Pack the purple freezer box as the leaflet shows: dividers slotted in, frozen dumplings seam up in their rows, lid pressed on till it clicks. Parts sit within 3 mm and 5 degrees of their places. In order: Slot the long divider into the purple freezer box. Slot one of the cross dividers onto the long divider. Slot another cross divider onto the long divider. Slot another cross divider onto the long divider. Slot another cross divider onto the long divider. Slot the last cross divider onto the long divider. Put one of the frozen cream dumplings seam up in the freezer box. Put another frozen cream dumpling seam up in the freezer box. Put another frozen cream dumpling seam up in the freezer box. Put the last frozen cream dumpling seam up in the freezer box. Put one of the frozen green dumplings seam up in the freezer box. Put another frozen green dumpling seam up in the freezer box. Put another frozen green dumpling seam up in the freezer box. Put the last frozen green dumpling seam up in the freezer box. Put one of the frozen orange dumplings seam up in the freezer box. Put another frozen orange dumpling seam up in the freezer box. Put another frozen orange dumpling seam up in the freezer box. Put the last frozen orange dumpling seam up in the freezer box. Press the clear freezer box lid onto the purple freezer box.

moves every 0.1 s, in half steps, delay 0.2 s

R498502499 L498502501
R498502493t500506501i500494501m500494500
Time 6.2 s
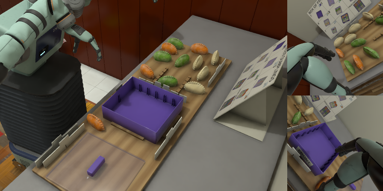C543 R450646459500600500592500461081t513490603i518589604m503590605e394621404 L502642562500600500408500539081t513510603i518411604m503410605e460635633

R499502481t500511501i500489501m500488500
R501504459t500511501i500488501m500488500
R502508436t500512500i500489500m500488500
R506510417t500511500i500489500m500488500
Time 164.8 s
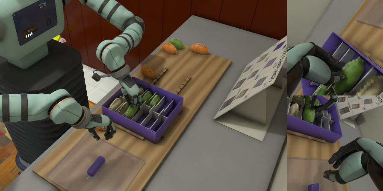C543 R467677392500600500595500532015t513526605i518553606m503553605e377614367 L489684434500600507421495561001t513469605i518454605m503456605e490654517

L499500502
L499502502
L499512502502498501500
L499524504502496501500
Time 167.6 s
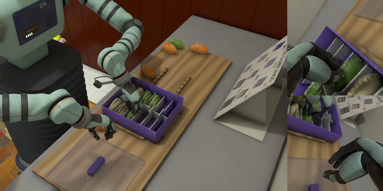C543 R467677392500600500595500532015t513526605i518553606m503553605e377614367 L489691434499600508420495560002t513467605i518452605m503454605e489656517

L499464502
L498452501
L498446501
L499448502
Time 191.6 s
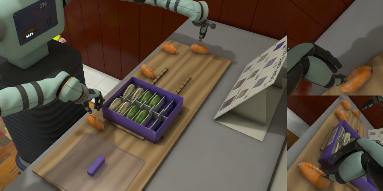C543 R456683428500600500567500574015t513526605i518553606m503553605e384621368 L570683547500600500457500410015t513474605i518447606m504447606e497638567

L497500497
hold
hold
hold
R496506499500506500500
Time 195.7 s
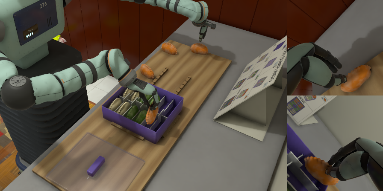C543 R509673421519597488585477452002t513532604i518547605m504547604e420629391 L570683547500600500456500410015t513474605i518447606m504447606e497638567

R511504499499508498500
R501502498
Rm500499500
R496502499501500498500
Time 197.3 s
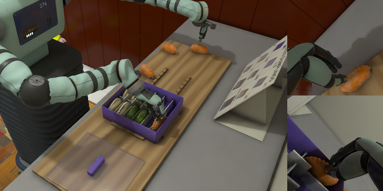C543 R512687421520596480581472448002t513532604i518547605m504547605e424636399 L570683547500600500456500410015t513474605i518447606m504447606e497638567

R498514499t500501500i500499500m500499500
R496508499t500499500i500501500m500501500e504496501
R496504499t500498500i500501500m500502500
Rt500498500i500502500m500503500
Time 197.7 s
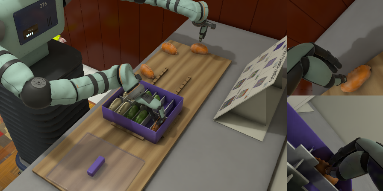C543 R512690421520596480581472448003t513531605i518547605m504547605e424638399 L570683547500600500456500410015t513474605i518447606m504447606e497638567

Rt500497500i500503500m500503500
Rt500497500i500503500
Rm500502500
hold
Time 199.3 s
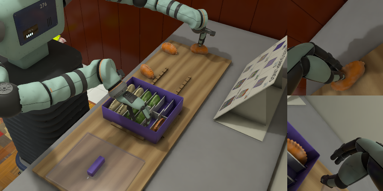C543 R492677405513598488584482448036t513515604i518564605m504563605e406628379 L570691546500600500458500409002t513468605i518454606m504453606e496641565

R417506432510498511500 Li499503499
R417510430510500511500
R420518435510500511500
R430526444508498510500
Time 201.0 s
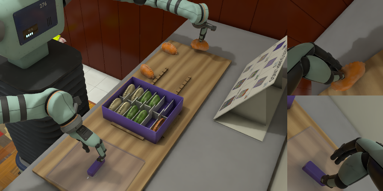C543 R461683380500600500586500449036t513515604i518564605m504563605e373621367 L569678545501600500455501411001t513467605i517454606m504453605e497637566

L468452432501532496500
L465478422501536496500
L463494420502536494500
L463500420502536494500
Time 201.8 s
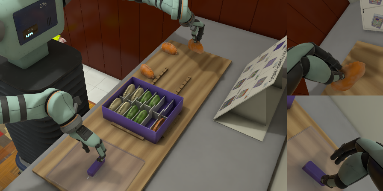C543 R461683380500600500586500449036t513515604i518564605m504563605e373621367 L555669512509600501416508446001t513467605i517454606m504453605e497638565

L463500422500536494500
L465500422501538496500
L465500422501538496500
L463502422500536494500
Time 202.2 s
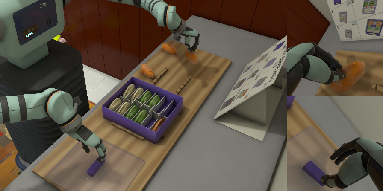C543 R461683380500600500586500449036t513515604i518564605m504563605e373621367 L548669494513599499405512471001t513467605i517454606m504453605e498641560

L465502422500536494500
L465500422502538494500
L463502422502538494500e507500467
L463500422500536494500
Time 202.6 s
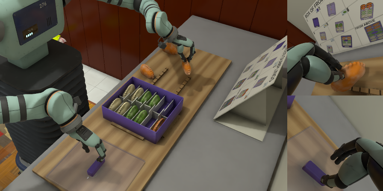C543 R461683380500600500586500449036t513515604i518564605m504563605e373621367 L541669478516599496401516496001t513467605i517454606m504453605e499643552

L465500422499536496500
L465500422501538496500
L465506422502538494500
L466510425500536494500
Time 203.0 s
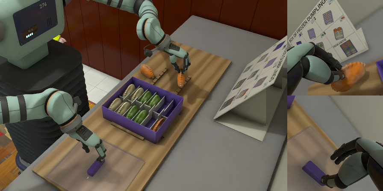C543 R461683380500600500586500449036t513515604i518564605m504563605e373622366 L533669458519598492406520527001t513467605i517454606m504453605e499644544

L467516429499534496500
L471522437499532496500e498500468
L479520455499524496500
L486512474499514498500
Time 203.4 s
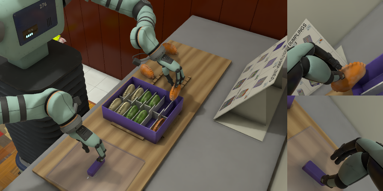C543 R461683380500600500586500449036t513515604i518564605m504563605e373621366 L527672444520597488415523547001t513467605i517454606m504453605e499645535

L492506490500506500500
L498504499
L499502502
hold
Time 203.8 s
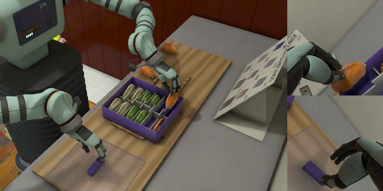C543 R461683380500600500586500449036t513515604i518564605m504563605e373621367 L525674441520597487418524553001t513467605i517454606m504453605e498645533

hold
hold
hold
L499502504
hold
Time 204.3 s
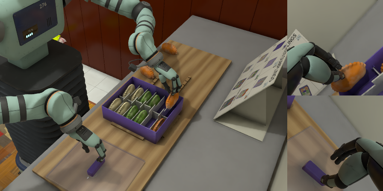C543 R461683380500600500586500449036t513515604i518564605m504563605e373621367 L525674441520597487418524553001t513467605i517454606m504453605e498645533

L499500502
hold
hold
L498504501494500492500
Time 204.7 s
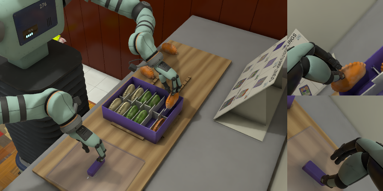C543 R461683380500600500586500449036t513515604i518564605m504563605e373621367 L525674441520597487418524553001t513467605i517454606m504453605e499645534

L498512501491500487500
L497522503494498490500
L498534501
L498540501
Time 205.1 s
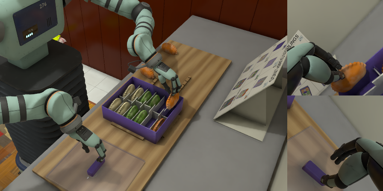C543 R461683380500600500586500449036t513515604i518564605m504563605e373621367 L525675441526595484420530551001t513467605i517454606m504453605e497648535

L498544501
L499542502
L499534502e496506501
L499528502
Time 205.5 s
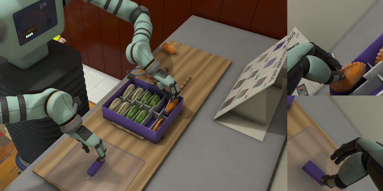C543 R461683380500600500586500449036t513515604i518564605m504563605e373621367 L525684441527595483420531551001t513467605i517454606m504453605e495652535

L498520501t501497499i500503499
L498514501t500499500i500501500m500501500
L499508502t500501500i500499500m500499500
L499504502t500501500i500499500m500498500
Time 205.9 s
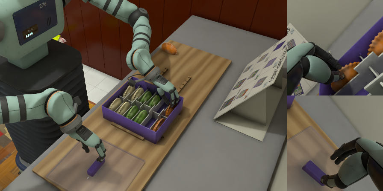C543 R461683380500600500586500449036t513515604i518564605m504563605e373621367 L525690441527595483420531551002t513468605i518453606m504453606e495653535

Lt500502500i500498500m500497500
Lt500503500i500497500m500497500
Lt500505500i500495500m500496500
Li500497500m500497500
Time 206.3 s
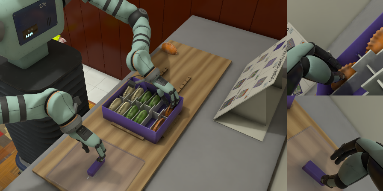C543 R461683380500600500586500449036t513515604i518564605m504563605e373621367 L525690441527595483420531551006t513469605i518452606m504450606e494653535

L499502502
L499494502
L500468500
L499448502m500499500
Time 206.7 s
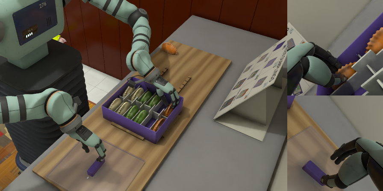C543 R461683380500600500586500449036t513515604i518564605m504563605e373621367 L525690441527595483420531551013t512474605i518448606m504448605e495653535

L497452503
L499466512499496502500m500501500e509482504
L501474533499488504500e507488519
L504478557498478506500e502498530
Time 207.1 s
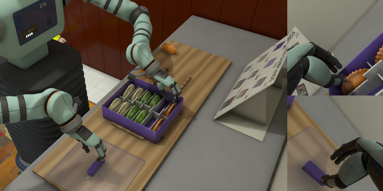C543 R461683380500600500586500449036t513515604i518564605m504563605e373621367 L525681441526595483420531551013t512474605i518448606m504447605e497650536

L505490576498470506500e498508539
L504498586500466508500e495512544
L505502590500464508500e490514545
L507502591500462508500e488512546
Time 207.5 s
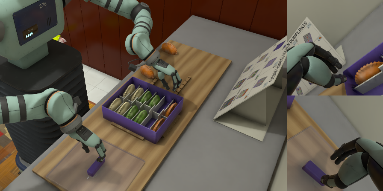C543 R461683380500600500586500449036t513515604i518564605m504563605e373622367 L526677457524596487409527532013t513474605i518448606m504448605e496651545

L507502591500462508500e488512544
L506502593500462508500e488512544
L504504592500462508500e486510544
L505504590500462508500
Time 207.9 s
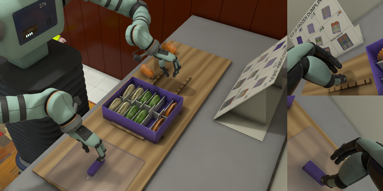C543 R461683380500600500586500449036t513515604i518564605m504563605e373622367 L527677474521597492403522509013t513474605i518448606m504448605e494653555

L506502593500464508500
L506502593500464508500
L507502591500462508500e486494544
L507504591500462508500
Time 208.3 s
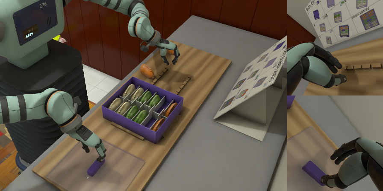C543 R461683380500600500586500449036t513515604i518564605m504563605e373621367 L529677494517598496403516482013t513474605i518448606m504448605e490654566

L506504593499462510500
L506502593499462510500
L506502593502464509500e496448555
L506504593502464509500e497426557
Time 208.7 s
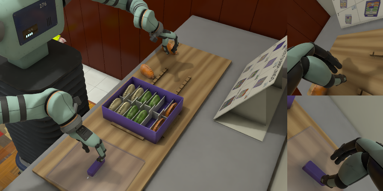C543 R461683380500600500586500449036t513515604i518564605m504563605e373621367 L530677514511599498411509455013t513474605i518448606m504448605e487651577

L506510593500462508500e494422554
L506514588498464508500
L503524582500468508500
L504526569500472506500
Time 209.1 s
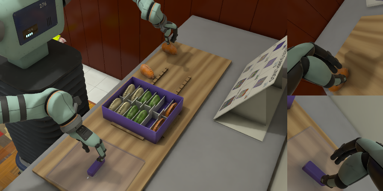C543 R461683380500600500586500449036t513515604i518564605m504563605e373622366 L532678534505600500426504433013t513474605i518448606m504448605e484636589

L504522549501480504500
L501514527499490502500
L499506512499496502500
hold
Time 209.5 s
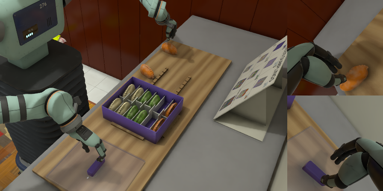C543 R461683380500600500586500449036t513515604i518564605m504563605e373622367 L533683547501600500439500421013t513474605i518448606m504448605e481634593

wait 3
L498502499
hold
hold
L499514498
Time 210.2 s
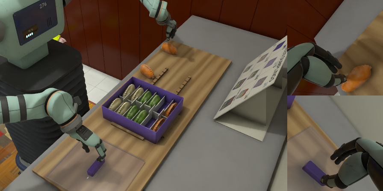C543 R461683380500600500586500449036t513515604i518564605m504563605e373622367 L533683548500600500440500420013t513474605i518448606m504448605e481634593

L499526498
L499532498
L498532499t500496500i500505500m500503500
L498524501t500493500i500507500m500505500
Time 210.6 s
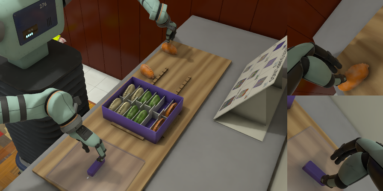C543 R461683380500600500586500449036t513515604i518564605m504563605e373622367 L533688547500600500440500420013t513474605i518448606m504448605e481637593

L498516501i500507500m500506500
L498510499t500494500i500507499m500506500
Lt500499500i500503499
Lt501494498i500506498m500501499
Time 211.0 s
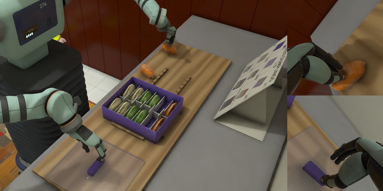C543 R461683380500600500586500449036t513515604i518564605m504563605e373622367 L533691547500600500440500420003t512469605i518454607m503454606e481640592

Lt501493497i500505498
L500502500
L499490502e501500498
L498474499
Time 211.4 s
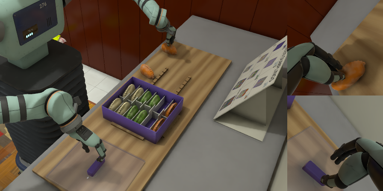C543 R461683380500600500586500449036t513515604i518564605m504563605e373622366 L533692547500600500440500420002t513468605i518455606m503454605e481640592

L497450497
L496428493501504498500
L495420472500512500500
L492424450500522500500e525448484
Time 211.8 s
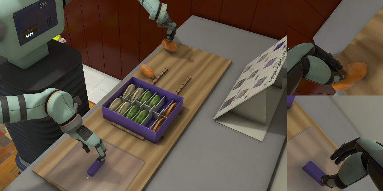C543 R461683380500600500586500449036t513515604i518564605m504563605e373622367 L533681546501600500439500421001t512468605i519455606m503453606e482633593

L489448431500530500500e530462473
L486474420500534500500e530490465
L487490416500536500500
L487498416499536502500
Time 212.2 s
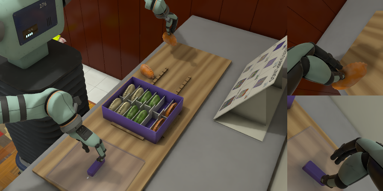C543 R461683380500600500586500449036t513515604i518564605m504563605e373622367 L530669530501600500422501438001t512468605i519455606m503453606e488626587

L485502415499536502500
L487500416498536499500
L488500414498536499500
L485502415498536499500e515544442
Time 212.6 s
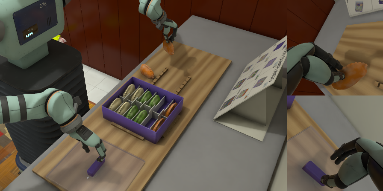C543 R461683380500600500586500449036t513515604i518564605m504563605e373621367 L528669513500600501409500458001t512468605i519455606m503453606e494633577

L485502415498536499500e512546441
L487502416498536499500e510540440
L487500416498536499500e506534439
L487500416500536500500
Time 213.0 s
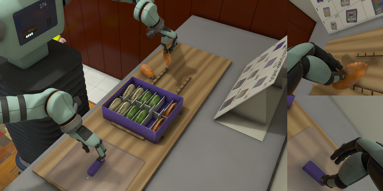C543 R461683380500600500586500449036t513515604i518564605m504563605e373622367 L525669494500600500401500485001t512468605i519455606m503453606e497642563

L487500416498536499500t501495499i499504499m500502499
L487502416498536499500
L487502416498536499500
L487502416498538499500
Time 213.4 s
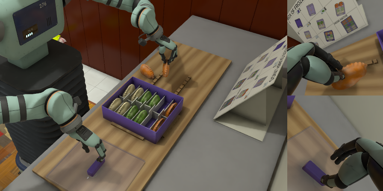C543 R461683380500600500586500449036t513515604i518564605m504563605e373621367 L523669473500600501401500516001t512468605i518455606m503453605e497647550

L487506418498538499500
L487512418498536499500
L489518425498532499500
L491522433498528499500
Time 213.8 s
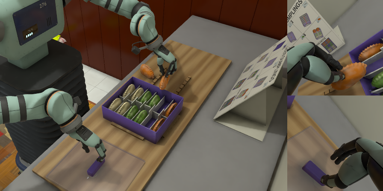C543 R461683380500600500586500449036t513515604i518564605m504563605e373621367 L520670454500600501409499542001t512468605i518455606m503453605e497649537

L492520452498522499500
L495514474496514499500
L498508491
hold
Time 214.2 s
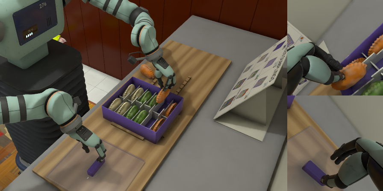C543 R461683380500600500586500449036t513515604i518564605m504563605e373621367 L519674445500600500416500554001t512468605i518455606m503453605e496650530

hold
hold
hold
hold
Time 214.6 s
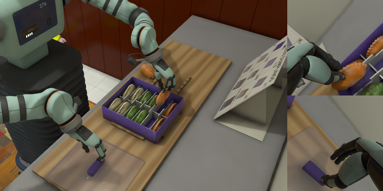C543 R461683380500600500586500449036t513515604i518564605m504563605e373621367 L519674445500600500416500554001t512468605i518455606m503453605e495650530

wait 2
L499500502501496498500
L499500502501490498500
L498500501499488498500
L498502501499490496500
L499506502499494498500
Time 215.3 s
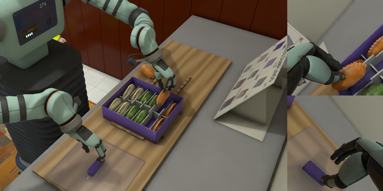C543 R461683380500600500586500449036t513515604i518564605m504563605e373621367 L519674445501600499413502549001t512468605i518455606m503453605e495650529

L499510502
L499522502
L499532502
L498540501
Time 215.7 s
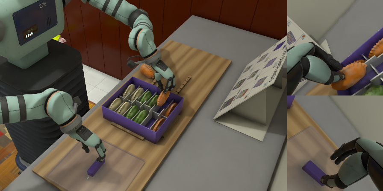C543 R461683380500600500586500449036t513515604i518564605m504563605e373621367 L519676445502600499412503547001t512468605i518455606m503453605e494652529

L498544501
L499540502
L499534502
L498528501
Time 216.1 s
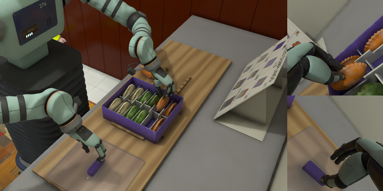C543 R461683380500600500586500449036t513515604i518564605m504563605e373621367 L519685445502600499412503547001t512468605i518455606m503453605e493655530

L498520501t501496499i500503499
L499514502t500499500i500501500m500501500
L499510502t500501500i500499500m500499500
Lt500501500i500499500m500498500
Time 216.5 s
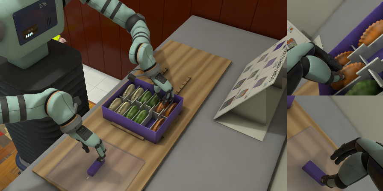C543 R461683380500600500586500449036t513515604i518564605m504563605e373621367 L519690445502600499412503547002t512468605i518455606m503453605e491657531

Lt500502500i500497500m500497500
Lt500502500i500493501m500497500
Lt500505500i500490500m500494500
Li500487500m500496500
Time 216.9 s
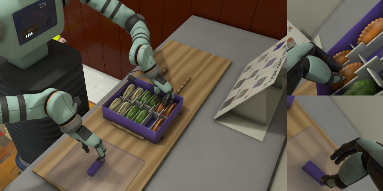C543 R461683380500600500586500449036t513515604i518564605m504563605e373621367 L519691445503600499412503547006t512471605i518455606m503451605e491658531

Lt501502499i500492499m500498500
Li500499499
L499494502
L499484504502500501500
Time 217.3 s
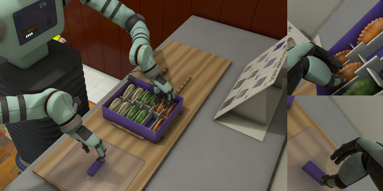C543 R461683380500600500586500449036t513515604i518564605m504563605e373621367 L519691445503600499412503547016t512474605i518444606m503447605e491658531

L497472510501506502500
L495464519501518502500
L490466528501530502500
L491480535499534502500
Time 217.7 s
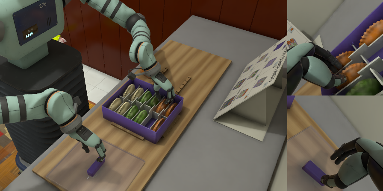C543 R461683380500600500586500449036t513515604i518564605m504563605e373621367 L518686446501600500414501550014t513474604i518447606m503447605e493655533

L490492539499536502500
L490498539501536502500
L490500539501536502500
L490502539500538500500
